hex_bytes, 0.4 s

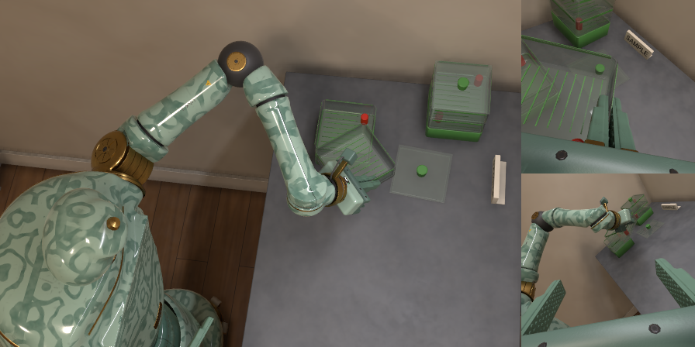R -162 1463 326, 40 25 88, 79 40 -47, 110. L 114 1626 702, 67 65 37, 49 -2 -87, 3. Base. Camera 1801, -7 91 41, 100 8 0

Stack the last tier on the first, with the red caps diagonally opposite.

8007FD80380080080000088159887D53D804A5AFFF800800800
